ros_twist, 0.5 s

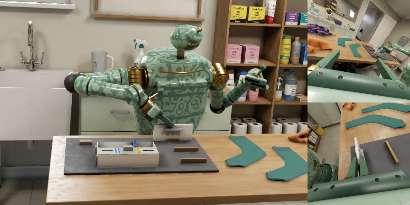R 456 -202 86, 21 76 -61, 96 -27 0, 8. L 284 366 179, 79 -61 -7, -59 -78 19, 110. Base. Camera 2038 -1064 652, -87 43 -26, 43 90 5

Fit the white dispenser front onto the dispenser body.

right_twist: {linear: {x: 0.003, y: -0.004, z: 0.092}, angular: {x: 0.00, y: 0.00, z: -0.02}}
right_gripper: {position: 0.000}
left_twist: {linear: {x: 0.000, y: 0.000, z: 0.000}, angular: {x: 0.00, y: 0.00, z: 0.00}}
left_gripper: {position: 0.110}
cmd_vel: {linear: {x: 0.000, y: 0.000}, angular: {z: 0.000}}
